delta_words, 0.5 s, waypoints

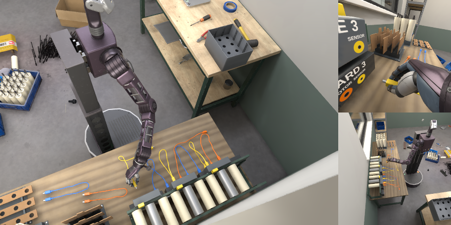R -83 1394 314, 21 85 -48, -91 0 -40, 10, tips 12 29 104, 20 51 105, 6 51 105, -9 36 47, -18 35 43. Base. Camera 2232, 7 87 49, 100 -8 0

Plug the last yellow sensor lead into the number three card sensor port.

R right 22 down 29 near 44 tipaway 1 ccw 1 close 10t503521491i499491497m499492496r500500500l500500500 B500500500
